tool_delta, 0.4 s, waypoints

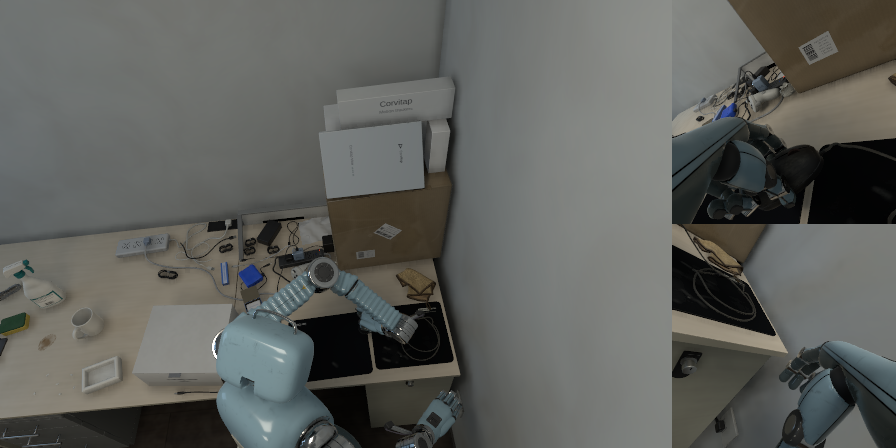R 173 1479 373, 0 100 0, 66 0 75, 108, tips 16 23 126, 25 155 127, 7 155 127, -11 156 122, -28 156 103. L 1 1414 656, 10 99 -10, 68 -14 -72, 48, tips 14 -82 125, 28 -145 131, 8 -148 131, -9 -63 72, -21 -61 63. Camera 1501, -8 78 62, 100 10 0

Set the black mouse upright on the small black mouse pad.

R500500500500500500500m500500500 L491503519503500490485t501492497i499506501m500506500r500500500l500500501
